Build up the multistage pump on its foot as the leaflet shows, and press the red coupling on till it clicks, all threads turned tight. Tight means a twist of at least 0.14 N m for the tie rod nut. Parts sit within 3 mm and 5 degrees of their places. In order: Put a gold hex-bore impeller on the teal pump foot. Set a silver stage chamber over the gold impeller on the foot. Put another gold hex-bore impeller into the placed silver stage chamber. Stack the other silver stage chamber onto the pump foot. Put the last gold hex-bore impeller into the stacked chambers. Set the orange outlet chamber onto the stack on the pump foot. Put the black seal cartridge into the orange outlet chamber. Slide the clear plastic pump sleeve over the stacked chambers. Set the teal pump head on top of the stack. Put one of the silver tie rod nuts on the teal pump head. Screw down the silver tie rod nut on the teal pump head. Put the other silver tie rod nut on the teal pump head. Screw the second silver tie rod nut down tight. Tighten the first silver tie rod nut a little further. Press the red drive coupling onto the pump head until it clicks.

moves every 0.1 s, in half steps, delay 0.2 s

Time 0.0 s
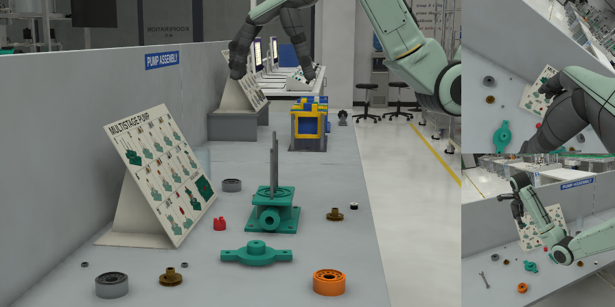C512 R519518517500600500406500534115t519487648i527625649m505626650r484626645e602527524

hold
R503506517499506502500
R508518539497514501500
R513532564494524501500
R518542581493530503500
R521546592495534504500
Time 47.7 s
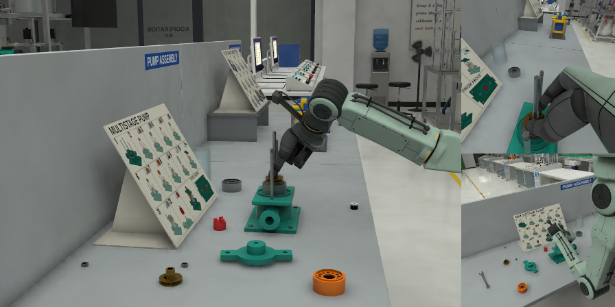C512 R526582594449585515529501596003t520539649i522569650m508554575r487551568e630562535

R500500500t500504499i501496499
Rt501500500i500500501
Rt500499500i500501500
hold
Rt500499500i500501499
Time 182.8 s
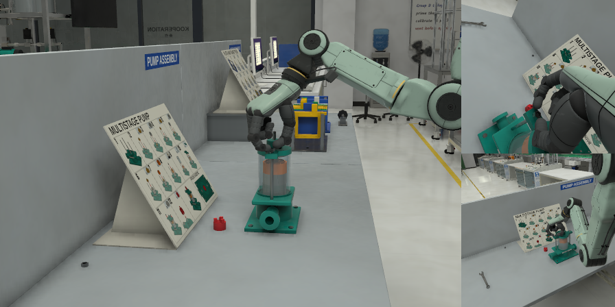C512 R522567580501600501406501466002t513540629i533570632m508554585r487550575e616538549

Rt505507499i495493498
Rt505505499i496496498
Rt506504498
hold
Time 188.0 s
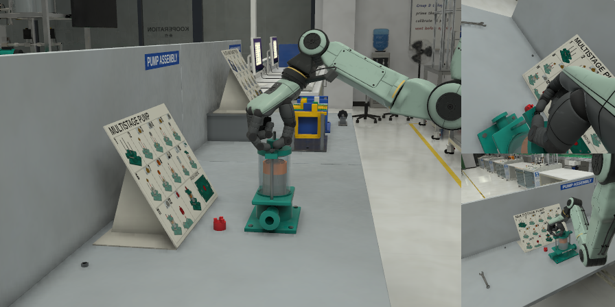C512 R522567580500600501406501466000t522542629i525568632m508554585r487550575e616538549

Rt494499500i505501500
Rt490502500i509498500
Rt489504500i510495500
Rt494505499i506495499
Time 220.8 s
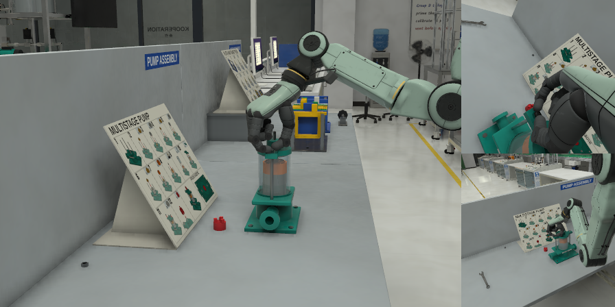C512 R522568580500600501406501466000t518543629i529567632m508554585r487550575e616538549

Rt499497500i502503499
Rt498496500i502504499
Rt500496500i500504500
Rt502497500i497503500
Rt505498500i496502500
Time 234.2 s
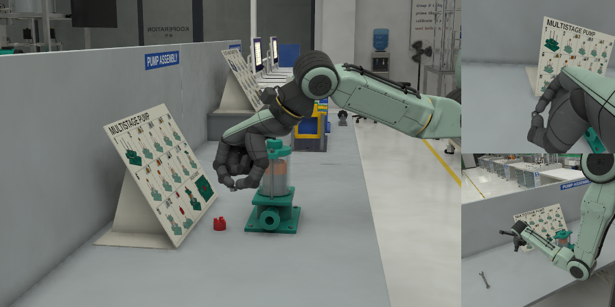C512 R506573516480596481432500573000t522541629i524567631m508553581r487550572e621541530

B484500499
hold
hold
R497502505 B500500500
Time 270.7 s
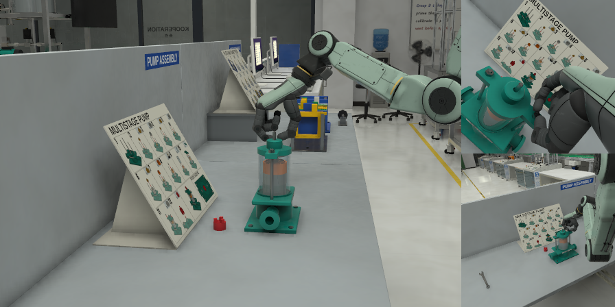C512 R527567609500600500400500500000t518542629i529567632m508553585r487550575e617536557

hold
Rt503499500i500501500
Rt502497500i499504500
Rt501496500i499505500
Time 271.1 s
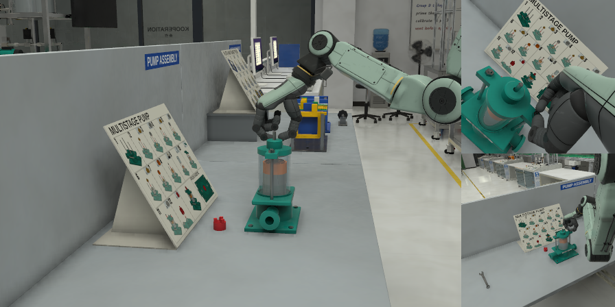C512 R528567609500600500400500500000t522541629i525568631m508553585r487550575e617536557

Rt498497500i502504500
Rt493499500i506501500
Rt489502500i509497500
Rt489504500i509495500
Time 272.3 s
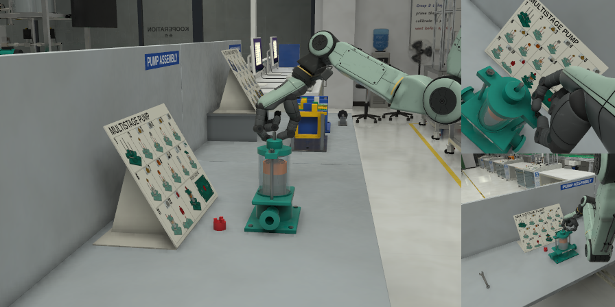C512 R528567609500600500400500500000t513544629i532565632m508553585r487550575e617536557

Rt507504497i496496497
Rt507504497i497496497
Rt507505497i497495497
Ri498495497
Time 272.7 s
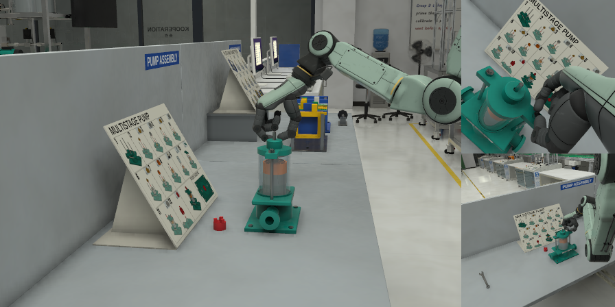C512 R528567609500600500400500500000t519542629i527568632m508553585r487550575e617536557

Rt504505498
Rt502498499i499502499
Rt502496499i500505499
Rt500496500
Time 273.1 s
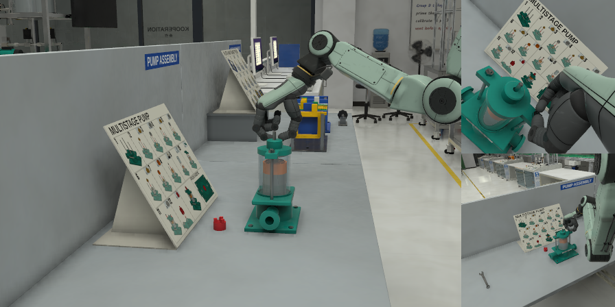C512 R528567609500600500400500500000t523541629i524568631m508553585r487550575e617536557

Rt495498500i504503500
Rt490501500i508499500
Rt489504500i510496500
Rt492504500i507495500
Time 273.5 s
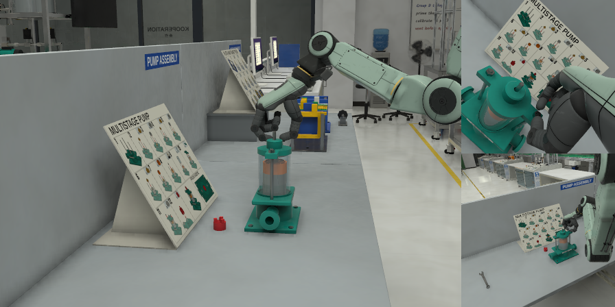C512 R528567609500600500400500500005t518538628i529572631m508553585r487550575e617536557

Rt498505500i501494500
Rt503507499i497493499
Rt505508499i495492498
Rt506504499i497495498
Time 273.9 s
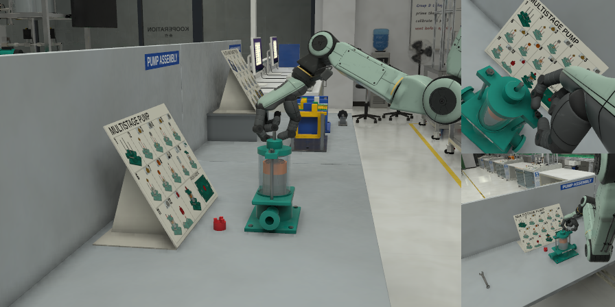C512 R528567609500600500400500500000t511543628i534566631m508553585r487550575e617536557

Ri497496498
Rt506503498i496496497
Rt507504498
Ri496496497
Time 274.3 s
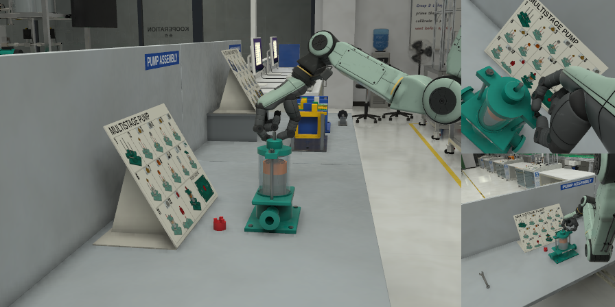C512 R528567609500600500400500500000t514544629i532565632m508553585r487550575e617536557

Rt507504497i496496497
Rt507504497i496496497
Rt506505497
Rt505505498
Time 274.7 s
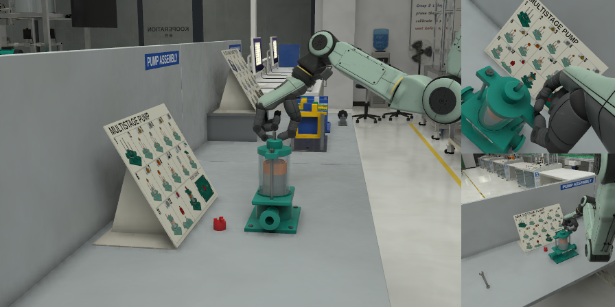C512 R528567609500600500400500500000t519542629i527568632m508553585r487550575e617536557

Rt502499500i499501499
Rt502496499i499504499
Ri499505500
Rt497497500i502504500
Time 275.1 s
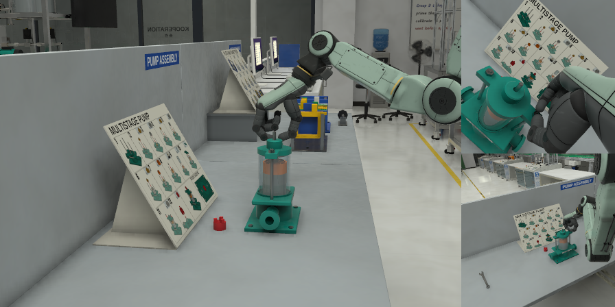C512 R528567609500600500400500500001t523541628i524569631m508553585r487550575e617536557

R500500500t492500500i507500500
Rt489503501i510496500
Rt490504500i509495500
Rt496505500i504495500
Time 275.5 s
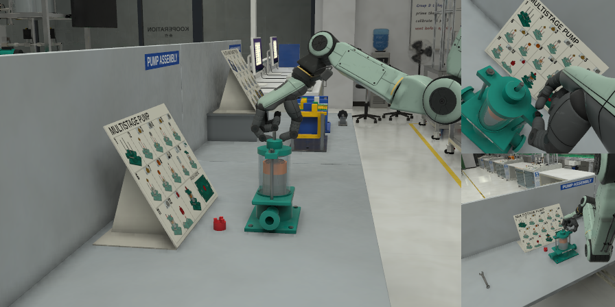C512 R528568609500600500400500500005t518538628i529572631m508553585r487550575e617536557

Rt501506499i498494499
Rt505507499i495493498
Rt506505499
Ri497496498
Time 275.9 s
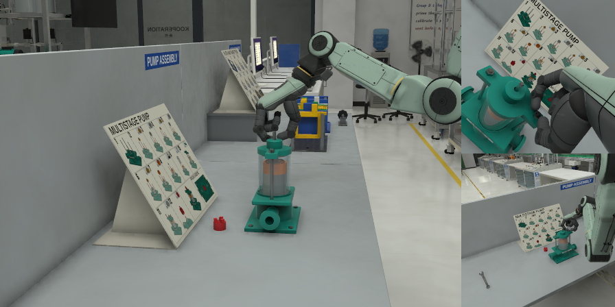C512 R528568609500600500400500500000t512545628i533565631m508553585r487550575e617536557

Rt506504498i497496497
Rt506504498i496496497
Rt507504498i496496497
Ri496496497
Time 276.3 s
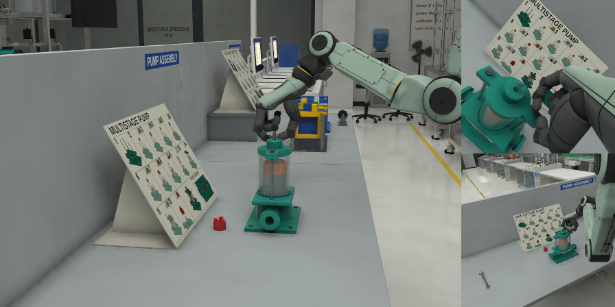C512 R528567609500600500400500500000t515543629i531566632m508553585r487550575e617536557

Rt506504497i496495497
Rt506505497i497495497
Rt506505498
Rt503499500i499500499
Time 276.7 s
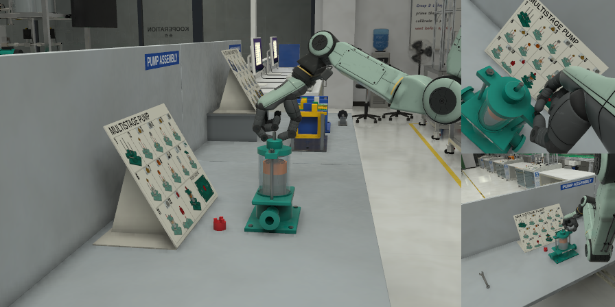C512 R528567609500600500400500500000t520542629i526568632m508553585r487550575e617536557

Rt502497499i499503499
Rt501496499i499505499
Rt499497500i501504500
Rt494499500i505501500
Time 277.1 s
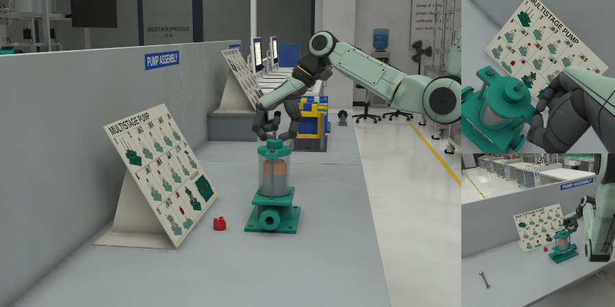C512 R528568609500600500400500500002t523540628i524569631m508553585r487550575e617536557

Rt490501500i509498500
Rt489504500i510496500
Rt494505500i506495500
Rt499506500i500494499
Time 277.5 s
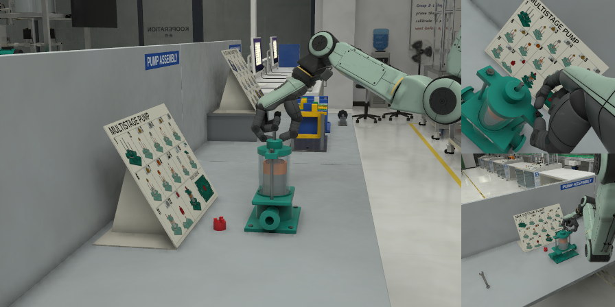C512 R528568609500600500400500500004t515539628i531571631m508553585r487550575e617536557

Rt504507499i496493498
Rt505507499i495493498
Rt506504499i497496499
Ri497496498
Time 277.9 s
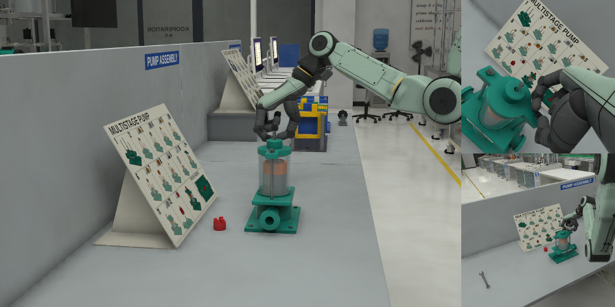C512 R528567609500600500400500500000t512545629i533565631m508553585r487550575e617536557

Rt506504498
Rt506504497i496496497
Rt507504497i496496497
Rt507504497i495496497
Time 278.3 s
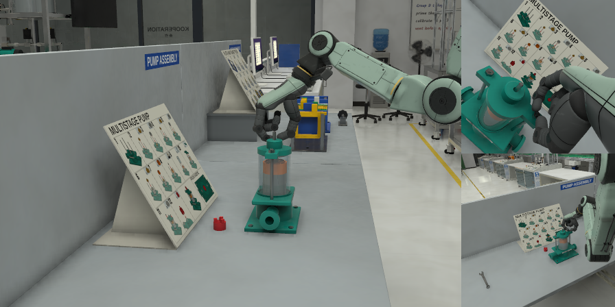C512 R528567609500600500400500500000t515543629i532566632m508553585r487550575e617536557

Rt507505497i496496497
hold
Rt505505497
Rt502498500i499502500
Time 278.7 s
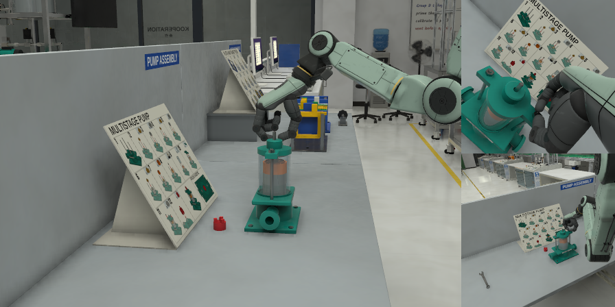C512 R528567609500600500400500500000t521542629i525568631m508553585r487550575e617536557

Rt502496500i500505500
Rt500496500
Rt496498500i503503500
Rt491500500i507499500
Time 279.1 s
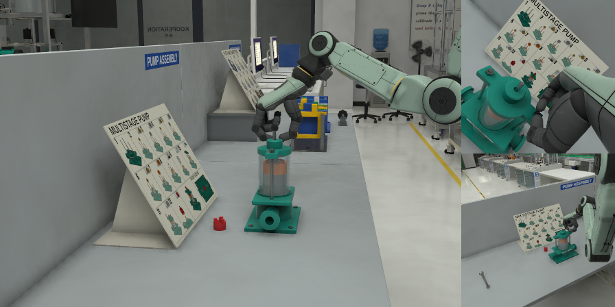C512 R528568609500600500400500500004t524539629i524571631m508553585r487550575e617536557

Rt489503500i510496500
Rt492505500i508495500
Rt497506499i503495499
R500500500t502507499i497493498
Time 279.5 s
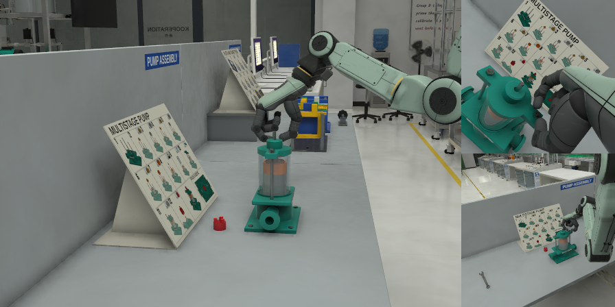C512 R528568609500600500400500500001t512541629i535569631m508553585r487550575e617536557

Rt505507499i495492498
Rt505504499i496495498
Rt506504499i497496498
Rt506504498i497496497
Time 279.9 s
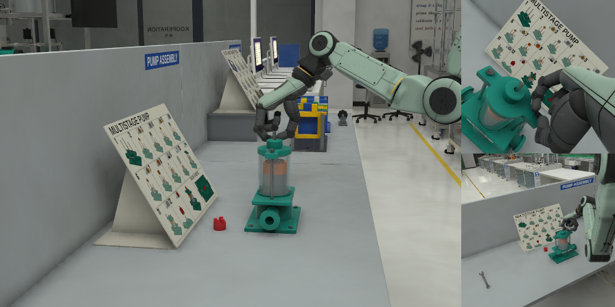C512 R528567609500600500400500500000t512545629i533565631m508553585r487550575e617536557

Rt506504497i496496497
Rt507504497i496496497
Rt507504497i496496497
Rt507504497i497496497
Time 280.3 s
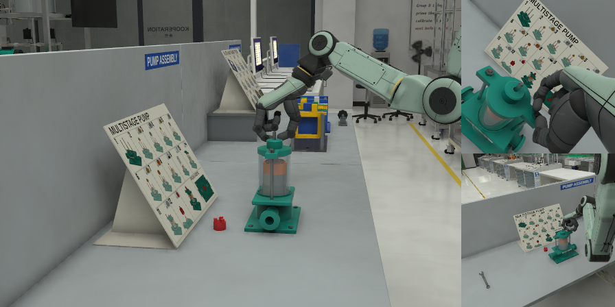C512 R528567609500600500400500500000t516543629i530567632m508553585r487550575e617536557

Ri497495497
Rt505505498i498495497
Rt502499500i498501500
Rt502497500i500504500
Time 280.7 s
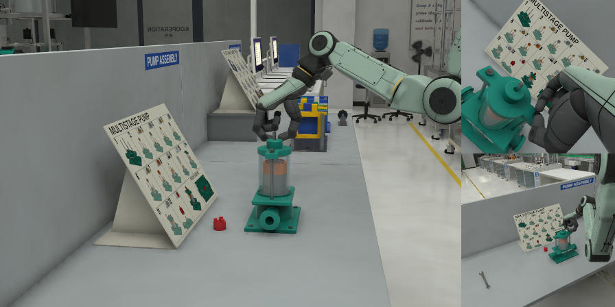C512 R528567609500600500400500500000t521541628i525568631m508553585r487550575e617536557

Rt501496500i499505500
Rt498497500i502504500
Rt493499500i506500500
R500500500t489502500i509497500
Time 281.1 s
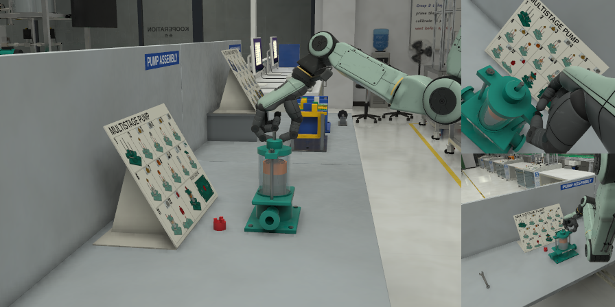C512 R528568609500600500400500500006t523538629i524572631m508553585r487550575e617536557

Rt489504500i509495500
Rt495505500i505495500
Rt501506499i500494499
Rt505507499i496493498
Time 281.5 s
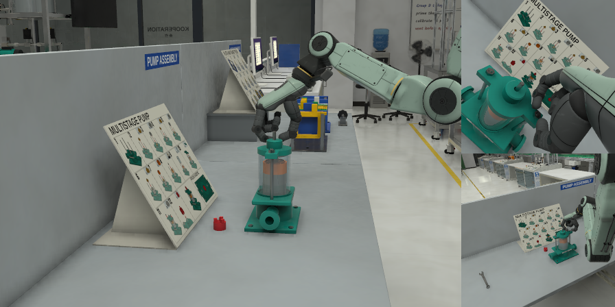C512 R528568609500600500400500500001t511541629i535569631m508553585r487550575e617536557

Rt505507498i495493497
Rt505504499i496496498
Rt506504498
Ri496496497
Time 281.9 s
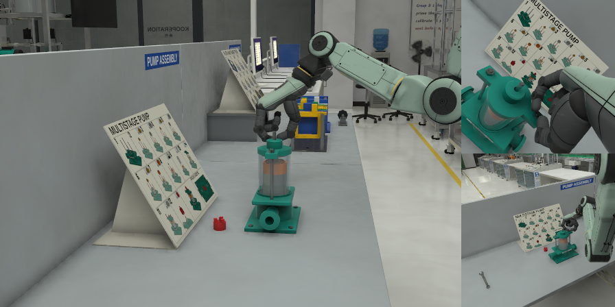C512 R528568609500600500400500500000t513545629i533565632m508553585r487550575e617536557

Rt506504498i496496497
Rt507504498i496496497
Rt507504497i497496497
Rt507505497i497495497
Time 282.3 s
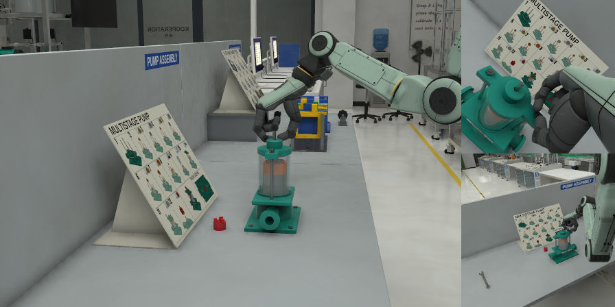C512 R528568609500600500400500500000t517543629i529567632m508553585r487550575e617536557

hold
Rt504505498
Rt502498500i500502499
Rt502496499i500505499
